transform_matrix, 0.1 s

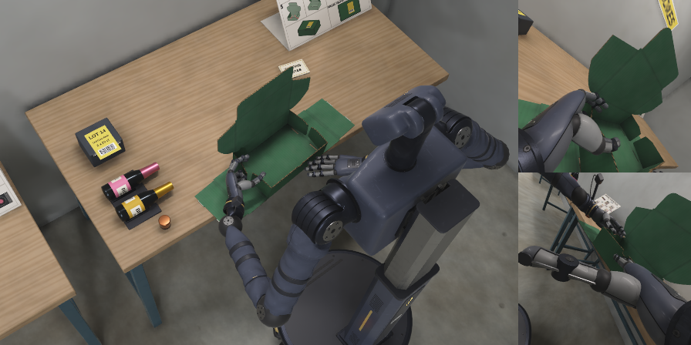R 272 -77 796, 20 21 -96, 66 69 29, 96, tips 122 1 32, 27 144 96, 5 153 101, -17 146 96, -38 123 85. L 440 132 870, 12 -99 -11, -99 -11 -8, 62, tips 19 -9 125, 24 -86 125, 5 -86 125, -10 -40 66, -21 -39 59. Base. Camera -336 769 2502, 39 -34 -86, -60 -80 4
right matrix: -0.724 0.660 0.201 0.272 0.690 0.692 0.212 -0.077 0.001 0.292 -0.956 0.796; gripper: 0.096; thumb: 0.122 0.001 0.032; index: 0.027 0.144 0.096; middle: 0.005 0.153 0.101; ring: -0.017 0.146 0.096; little: -0.038 0.123 0.085
left matrix: -0.065 -0.990 0.121 0.440 -0.116 -0.113 -0.987 0.132 0.991 -0.078 -0.107 0.870; gripper: 0.062; thumb: 0.019 -0.009 0.125; index: 0.024 -0.086 0.125; middle: 0.005 -0.086 0.125; ring: -0.010 -0.040 0.066; little: -0.021 -0.039 0.059
base: 0.000 0.000 0.000

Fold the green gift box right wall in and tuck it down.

right matrix: -0.724 0.660 0.200 0.272 0.690 0.692 0.212 -0.077 0.002 0.291 -0.957 0.796; thumb: 0.122 0.000 0.031; index: 0.027 0.146 0.095; ring: -0.018 0.145 0.097; little: -0.039 0.123 0.085
left matrix: -0.090 -0.988 0.124 0.440 -0.116 -0.113 -0.987 0.132 0.989 -0.104 -0.104 0.864; gripper: 0.064; thumb: 0.013 -0.007 0.125; middle: 0.004 -0.087 0.125; ring: -0.010 -0.041 0.066; little: -0.021 -0.039 0.060
